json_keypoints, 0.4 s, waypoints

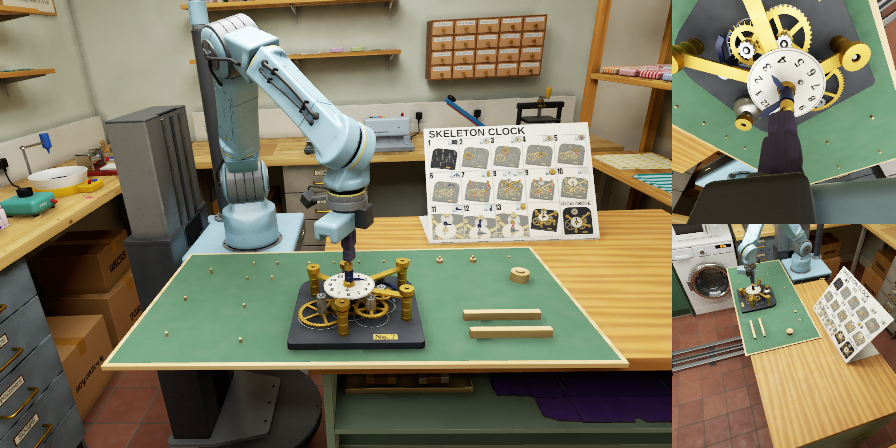R 342 -421 139, 0 1 -100, -45 -89 -1, 0. Base. Camera 364 -1121 482, -6 92 -38, 100 4 -5
{"arm": {"points": [342.2, -422.3, 258.9, 346.5, -412.3, 139.0, 337.6, -430.2, 138.8]}, "base": [0.0, 0.0, 0.000]}

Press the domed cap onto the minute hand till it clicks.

{"arm": {"points": [340.5, -425.4, 256.7, 344.3, -415.6, 136.7, 335.4, -433.5, 136.6]}}
